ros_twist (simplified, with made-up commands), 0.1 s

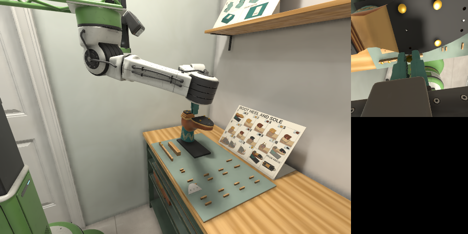R 776 50 1078, -1 0 -100, 0 -100 0, 10. Base. Camera 286 -680 1365, 42 84 -35, 90 -44 2

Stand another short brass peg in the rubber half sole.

twist: {linear: {x: 0.005, y: 0.000, z: -0.008}, angular: {x: 0.00, y: 0.00, z: 0.00}}
gripper: {position: 0.006}
cmd_vel: {linear: {x: 0.000, y: 0.000}, angular: {z: 0.00}}
